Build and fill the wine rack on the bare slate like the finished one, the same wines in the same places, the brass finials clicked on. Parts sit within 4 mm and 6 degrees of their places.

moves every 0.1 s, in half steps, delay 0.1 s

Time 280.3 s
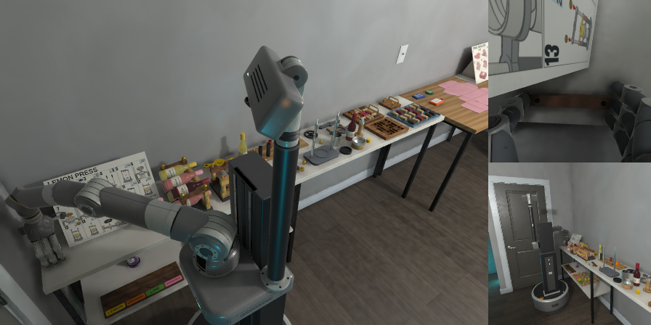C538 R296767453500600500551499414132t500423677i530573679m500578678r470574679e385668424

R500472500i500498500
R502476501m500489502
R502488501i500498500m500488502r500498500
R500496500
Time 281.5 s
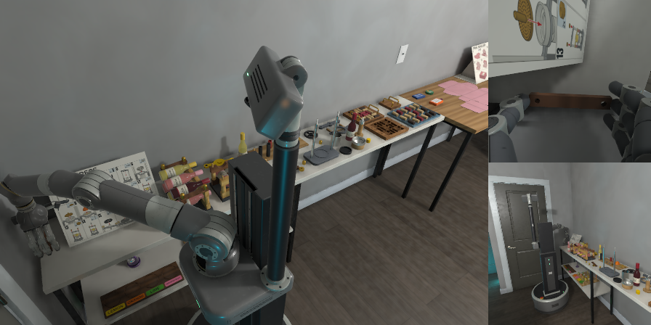C538 R296749453500600499551499414132t500423676i530571679m500578677r470572679e387659423

R502412501r500501500
R500412500t500504501m500494501
R502412501
R508412502500502500500t500505501m500492502r500499500
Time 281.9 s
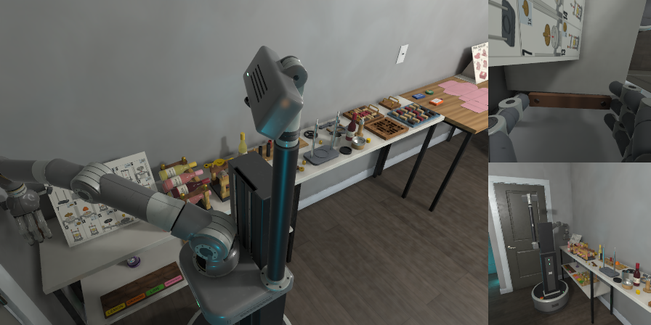C538 R296730453500600499551499414132t500422675i530571679m500577677r470573679e389651423

R515412507500508500500t500507502i500499500
R535424516498518499500r500498500
R553442526498528499500t500507501e536424493
R565466534500534500500m500491501
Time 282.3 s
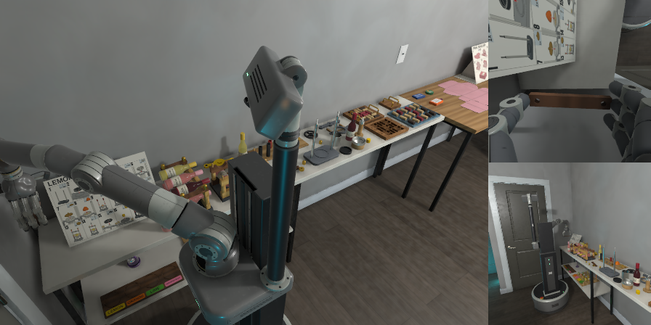C538 R301712455500600499543499410131t500423676i530571679m500578678r470572679e393641422

R570490536501536498500
R572502536501536498500
R572504536500536500500t500505501m500492502
R572504536500538500500t500504501i500501500r500501500
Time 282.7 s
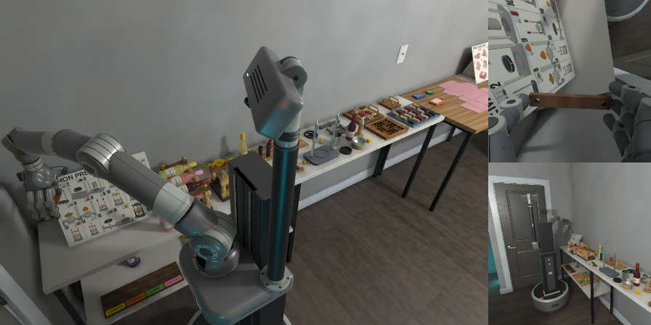C538 R317710463499600499516499401131t500423676i530571679m500578677r470571679e403624421

R572504536500538500500t500503501m500493502
R570506536501536498500
R572504536501536498500r500501500
R571504534500536500500t500505501m500492501
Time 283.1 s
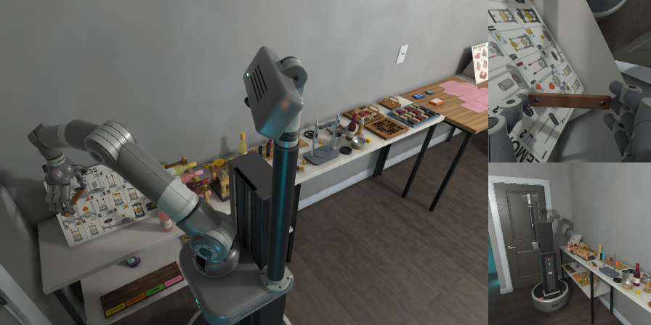C538 R333711471499600499487499401132t500422676i530571679m500577678r470572679e412614420

R570504536500538500500t500506501i500499500r500499500
R570504536501538498500t500507501
R572504536501536498500
R572504536500536500500
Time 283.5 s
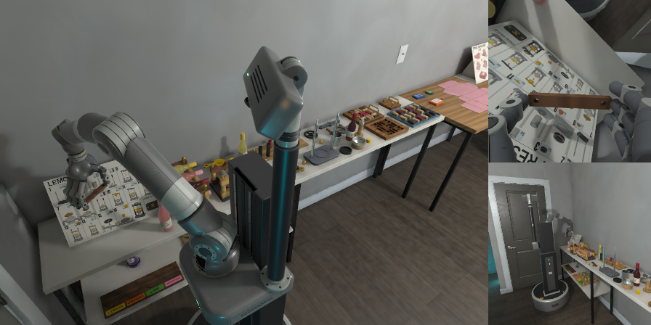C538 R349712479499600500459500409131t500423676i530571679m500577677r470572679e419608420

R570504536500536500500t500505501m500493502
R570504536501536498500t500504501r500501500
R570506536501536498500i500501500
R570506536500538500500m500493501e518488497
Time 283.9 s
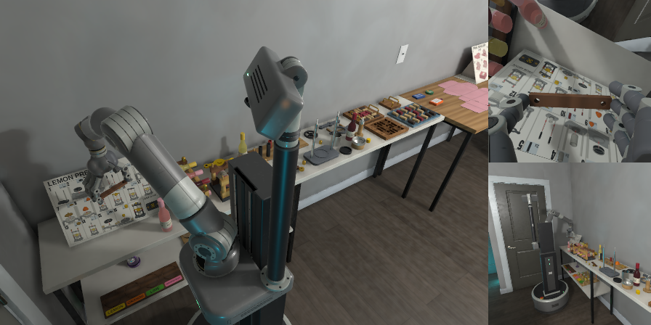C538 R364713487499600501435500424132t500423676i530571679m500578678r470572679e426603420

R572504536500538500500m500492501
R570504536501536498500t500505501
R570504537501536498500t500506501i500499500
R572506536500536500500
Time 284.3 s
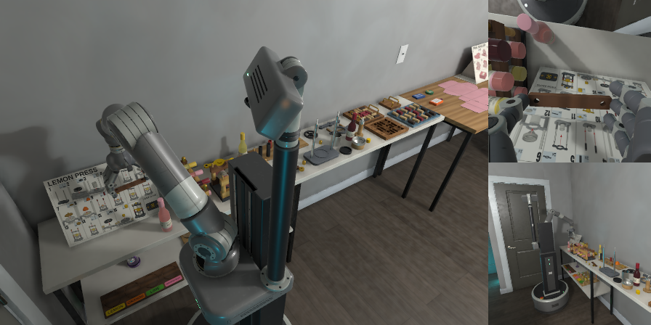C538 R380714495499600501416500445131t500422676i530571679m500577677r470572679e430601421

R573506534502536501500
R572504536503538499500t500505501
R569504535501538498500
R569506535501536498500m500493502
